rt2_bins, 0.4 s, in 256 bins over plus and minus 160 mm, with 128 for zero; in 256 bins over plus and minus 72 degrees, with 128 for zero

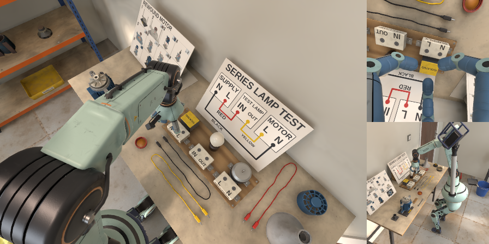R 385 183 221, 0 -6 -100, 29 95 -6, 33, tips 0 -25 133, 21 12 132, -21 12 133. Base. Camera 221 -75 865, 28 33 -90, 76 -65 0

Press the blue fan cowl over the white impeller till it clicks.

0 128 128 128 128 128 128 194 128 128 128 128 128 128 128 128 128 140 85 128
